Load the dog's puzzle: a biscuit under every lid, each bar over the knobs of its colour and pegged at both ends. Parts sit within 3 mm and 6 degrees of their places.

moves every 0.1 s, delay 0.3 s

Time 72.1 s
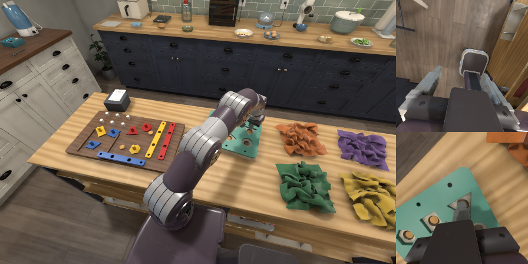C552 R576675395519596520573500431000e527584336 L396646190500600500520500598094e443538189 E422551

R498503499505511493500
R499504500504509495500
R499505499503506497500
R500503499502504498500
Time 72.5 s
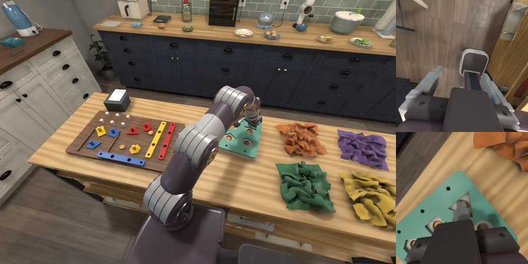C552 R575674394532592524559500419000e523581336 L397646190500600500520500598094e443538189 E422551

R500502499
hold
hold
hold
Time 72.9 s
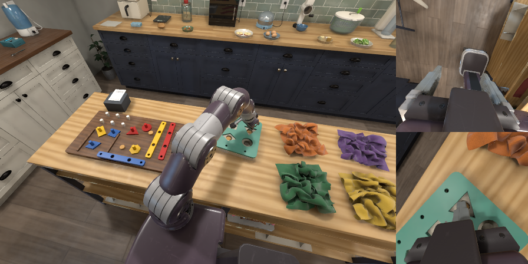C552 R575676395538589524553501415000e522582336 L397646190500600500520500598094e443538189 E422551

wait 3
R499500499
R499501498500500499500
R500503497
R500504498
R499505499
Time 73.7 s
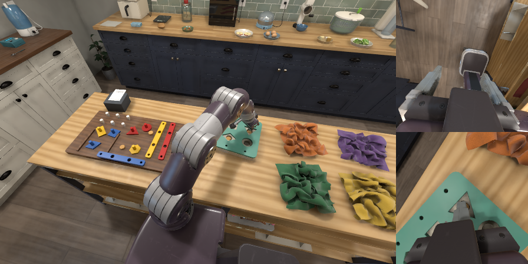C552 R575677394539589524552500415000e522582336 L397646190500600500520500598094e443538189 E422551

R499505499
R499504499
R500504499
R500504500
